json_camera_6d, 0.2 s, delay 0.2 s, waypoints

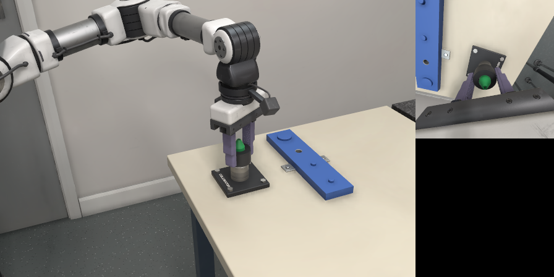R 62 30 914, 6 87 49, -64 41 -65, 45. Base. Camera 541, -5 -87 -49
{"arm": {"position": [0.062, 0.030, 0.914], "rotation": [0.764, 0.281, -0.581, -0.643, 0.408, -0.648], "gripper": 0.045}, "base": [0.000, 0.000, 0.000]}

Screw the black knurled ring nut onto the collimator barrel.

{"arm": {"position": [0.061, 0.030, 0.915], "rotation": [0.905, 0.169, -0.391, -0.423, 0.474, -0.773], "gripper": 0.054}, "base": [0.000, 0.000, 0.000]}
